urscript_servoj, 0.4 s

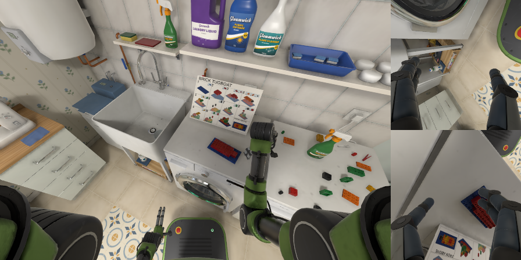R joints 6 6 127 -36 -109 -135, 461 -321 952, 2 3 -100, -34 94 2, 84, tips 0 -51 146, 12 50 147, -12 50 147. L joints -7 -34 73 -2 -34 8, 202 220 512, 72 0 -69, -69 0 -72, 126, tips 0 75 145, 12 -74 147, -12 -74 147. Torso joints 595. Base. Head 0 52. Camera 107 0 1595, 62 0 -78, 0 -100 0
servoj([0.1127, 0.1122, 2.2174, -0.6216, -1.8957, -2.3584]) # right
rq_move(84) # right
set_thumb([0.000, -0.051, 0.146]) # right
set_index([0.012, 0.050, 0.147]) # right
set_middle([-0.012, 0.050, 0.147]) # right
servoj([-0.1212, -0.5932, 1.2826, -0.0269, -0.5847, 0.1421]) # left
rq_move(0) # left
set_thumb([0.000, 0.075, 0.145]) # left
set_index([0.012, -0.074, 0.147]) # left
set_middle([-0.012, -0.074, 0.147]) # left
set_torso([0.595])
set_base([0.000, 0.000, 0.0000])
set_head([0.0011, 0.8993])

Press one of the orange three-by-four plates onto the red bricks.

servoj([0.1874, -0.0069, 2.2691, -0.9139, -1.8974, -1.8151]) # right
rq_move(151) # right
set_thumb([0.000, -0.034, 0.134]) # right
set_index([0.012, 0.034, 0.137]) # right
set_middle([-0.012, 0.034, 0.137]) # right
set_base([0.000, 0.000, -0.0002])
